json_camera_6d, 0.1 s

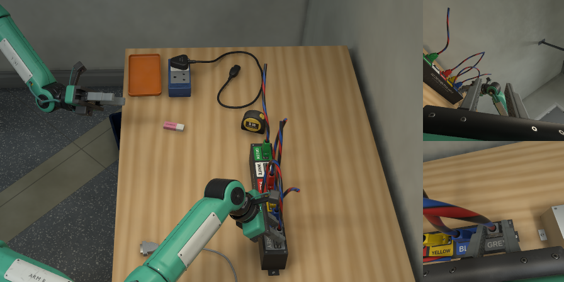R 162 220 1561, 64 48 60, 5 75 -66, 27. L -250 -108 1663, 89 5 -46, -45 -15 -88, 40. Camera 1429, 2 -66 -75
{"right": {"position": [0.162, 0.220, 1.561], "rotation": [0.769, -0.452, -0.452, 0.054, 0.750, -0.659], "gripper": 0.027}, "left": {"position": [-0.250, -0.108, 1.663], "rotation": [0.116, -0.987, 0.111, -0.445, -0.151, -0.882], "gripper": 0.040}}

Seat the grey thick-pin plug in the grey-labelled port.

{"right": {"position": [0.162, 0.230, 1.572], "rotation": [0.780, -0.445, -0.440, 0.056, 0.750, -0.659], "gripper": 0.017}, "left": {"position": [-0.248, -0.108, 1.664], "rotation": [0.117, -0.987, 0.111, -0.444, -0.152, -0.883], "gripper": 0.040}}
